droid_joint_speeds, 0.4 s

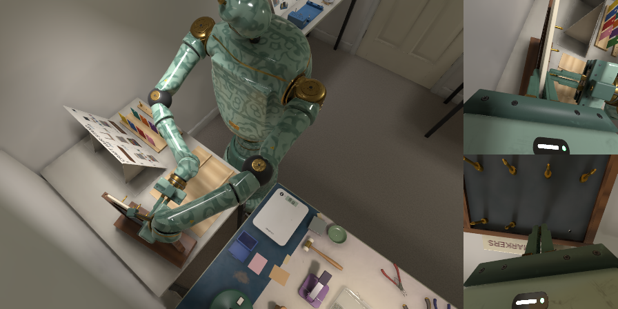R joints 73 1 -98 72 10 -76 101, 639 72 225, 96 14 -23, -21 92 -33, 5. L joints 91 14 -84 34 139 -83 141, 670 97 274, 14 -58 -81, -97 -23 0, 8. Torso joints 377. Base. Camera 668 477 1156, -36 -34 -87, -68 73 0

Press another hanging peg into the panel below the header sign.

[0.01, -0.03, -0.01, -0.08, -0.01, 0.06, -0.01, 1.00, 0.00, 0.00, 0.00, -0.01, 0.00, 0.00, 0.00, 1.00, 0.000, 0.000, 0.000, 0.000]
